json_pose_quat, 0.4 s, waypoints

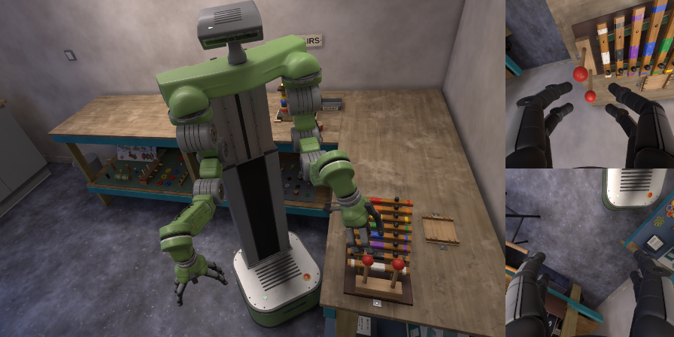R 387 -362 101, 0 0 -100, 0 100 0, 126, tips 18 -74 147, 18 74 147, -18 74 147, -18 -74 147. L 565 121 232, 34 24 -91, -59 81 -1, 52, tips 19 35 147, 18 -34 146, -18 -34 146, -18 34 147. Base. Camera 963 -277 955, -75 21 -62, 38 91 -15
{"right": {"position": [0.387, -0.362, 0.101], "rotation": [0.001, 0.000, -1.000, -0.001], "gripper": 0.126, "thumb": [0.018, -0.074, 0.147], "index": [0.018, 0.074, 0.147], "middle": [-0.018, 0.074, 0.147], "ring": [-0.018, -0.074, 0.147]}, "left": {"position": [0.565, 0.121, 0.232], "rotation": [0.203, -0.304, 0.929, 0.064], "gripper": 0.052, "thumb": [0.019, 0.035, 0.147], "index": [0.018, -0.034, 0.146], "middle": [-0.018, -0.034, 0.146], "ring": [-0.018, 0.034, 0.147]}, "base": [0.000, 0.000, 0.000]}

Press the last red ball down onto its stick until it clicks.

{"right": {"position": [0.387, -0.361, 0.101], "rotation": [0.000, 0.000, -1.000, 0.000]}, "left": {"position": [0.535, 0.125, 0.250], "rotation": [0.203, -0.303, 0.929, 0.066], "gripper": 0.059, "thumb": [0.019, 0.038, 0.147], "index": [0.018, -0.038, 0.146], "middle": [-0.018, -0.038, 0.146], "ring": [-0.018, 0.038, 0.147]}}
